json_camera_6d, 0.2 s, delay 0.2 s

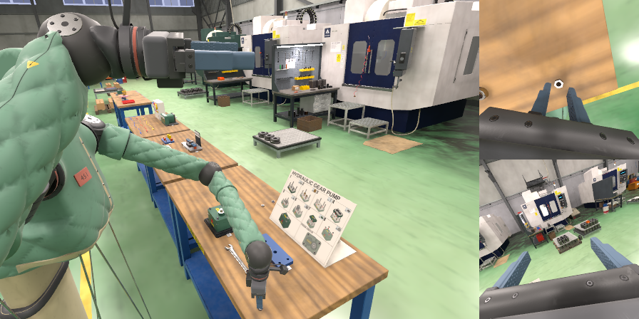R -5 -151 387, 98 -5 18, 18 47 -86, 110. L 73 504 962, 5 92 38, -14 39 -91, 30. Base. Camera 881, -5 -92 -38
{"right": {"position": [-0.005, -0.151, 0.387], "rotation": [0.041, -0.882, -0.469, 0.181, 0.468, -0.865], "gripper": 0.110}, "left": {"position": [0.073, 0.504, 0.962], "rotation": [0.989, 0.007, -0.150, -0.141, 0.388, -0.911], "gripper": 0.030}, "base": [0.000, 0.000, 0.000]}

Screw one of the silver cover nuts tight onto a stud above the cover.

{"right": {"position": [-0.004, -0.151, 0.386], "rotation": [0.042, -0.882, -0.469, 0.181, 0.469, -0.865], "gripper": 0.110}, "left": {"position": [0.073, 0.507, 0.963], "rotation": [0.988, 0.006, -0.153, -0.143, 0.388, -0.911], "gripper": 0.030}, "base": [0.000, 0.000, 0.000]}
